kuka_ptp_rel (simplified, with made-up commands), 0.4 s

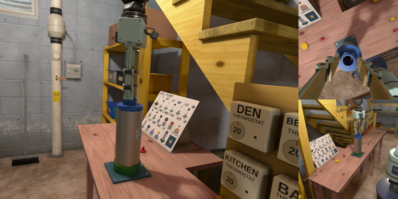R joints 74 6 120 0 54 46, 176 -505 306, 0 0 -100, -87 50 0, 56. Torso joints 14. Camera -472 -287 386, 90 -41 -15, -40 -91 7

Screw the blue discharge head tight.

PTP_REL {A1 0.11, A2 0.01, A3 -0.01, A4 0.21, A5 0.00, A6 -35.36}
